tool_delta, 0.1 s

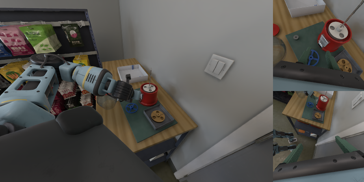R 288 156 -36, -15 78 61, 66 -38 65, 110. L -12 398 429, 23 74 64, 95 -1 -32, 50. Base. Head 39 40. Camera 1371, 0 64 77, 100 0 0

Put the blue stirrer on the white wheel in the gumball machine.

R500501500 L476486517511499488500 B500500500 E499500
